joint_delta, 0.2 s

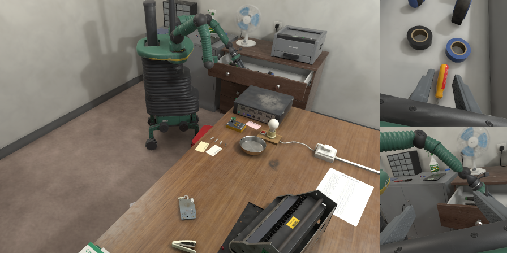R joints 55 50 5 123 52 84 4, 343 -202 955, 24 96 -12, 97 -24 7, 110. L joints 20 84 37 72 135 -3 -16, 694 71 706, 51 -39 -77, -61 -79 0, 36. Torso joints 619. Base. Camera -3 -2344 1785, 6 81 -58, 100 -8 -1

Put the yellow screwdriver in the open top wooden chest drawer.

R500499500501500500499500 L527419482600505524526500 B500500500
